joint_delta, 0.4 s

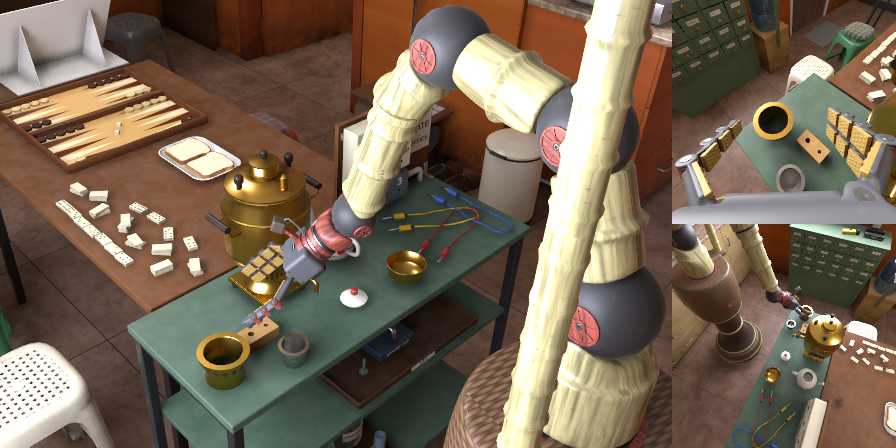R joints -7 23 49 88 104 37 28, 624 235 176, 34 62 -70, 88 -48 0, 128. Torso joints 327. Camera -384 671 1125, 69 -43 -58, -52 -85 2

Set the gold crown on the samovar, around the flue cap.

R471542569443609511406500
